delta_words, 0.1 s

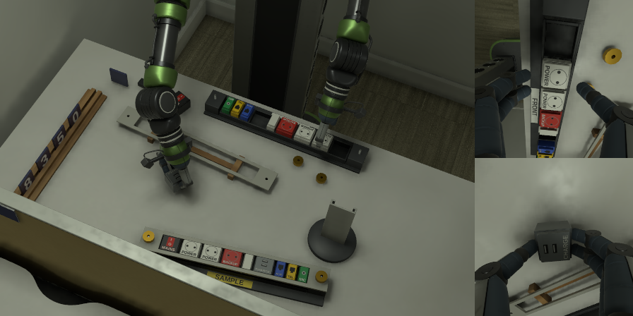R -95 1497 915, 0 100 0, -57 0 82, 40, tips 0 -28 145, 12 29 146, -12 28 147. L 283 1465 1041, 0 100 3, -39 3 -92, 60, tips 0 39 145, 12 -38 147, -12 -38 146. Base. Camera 1543, 3 84 54, 100 -4 0

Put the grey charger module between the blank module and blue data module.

R right 10 up 43 away 9 ccw 13 close 15t500514496i500488497m500487497 L up 33 away 10 tipnear 2 open 1t500500500i500500500m500500500 B500500500
